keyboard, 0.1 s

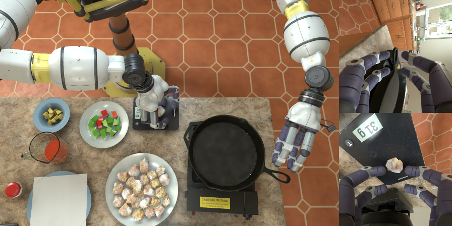R -13 1121 372, 33 93 -17, 47 0 88, 49, tips 29 -38 212, 29 37 212, -29 37 212, -29 -37 212. L 450 990 127, -32 41 -86, -26 -91 -33, 33, tips 29 29 234, 29 -29 234, -29 -29 234, -29 29 235. Camera 1166, 0 95 31, 100 0 0

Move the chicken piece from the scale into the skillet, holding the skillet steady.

R> f2
